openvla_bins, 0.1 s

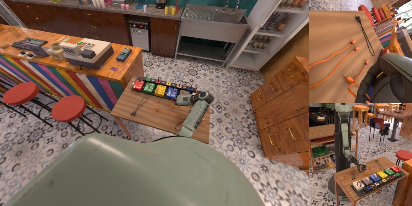R 219 14 889, 6 20 98, -98 -16 10, 0, tips 23 47 130, 26 63 131, 8 54 76, -13 52 68. Base. Head 38 57. Camera 817, 0 -55 -83

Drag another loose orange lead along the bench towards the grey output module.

136 136 137 116 127 132 1 128 128 128 128 128 128 128 128 128 128 128 128 128 128 128 128 128
